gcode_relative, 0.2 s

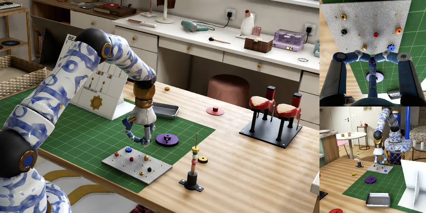R 611 -118 71, 2 0 -100, 75 66 1, 12, tips 0 -14 132, 12 6 132, -12 7 132. Camera -620 -546 815, 87 26 -42, 32 -95 7

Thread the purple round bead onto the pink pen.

G91 G1 X-9.2 Y-25.8 Z35.2 A-0.3 B0.2 C-6.5 S0.0
